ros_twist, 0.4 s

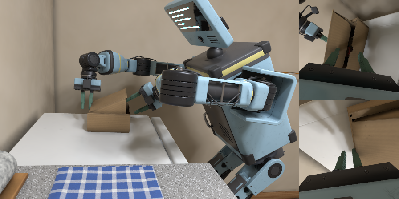R 671 -49 925, 2 34 -94, -100 3 -1, 19. L 468 -21 946, 74 -37 -57, -60 2 -80, 58. Base. Camera 576 923 1225, -18 -95 -25, -98 16 9

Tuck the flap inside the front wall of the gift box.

right_twist: {linear: {x: 0.000, y: 0.000, z: 0.000}, angular: {x: 0.00, y: 0.00, z: 0.00}}
right_gripper: {position: 0.020}
left_twist: {linear: {x: -0.001, y: 0.001, z: -0.057}, angular: {x: 0.00, y: 0.00, z: 0.00}}
left_gripper: {position: 0.058}
cmd_vel: {linear: {x: 0.000, y: 0.000}, angular: {z: 0.000}}
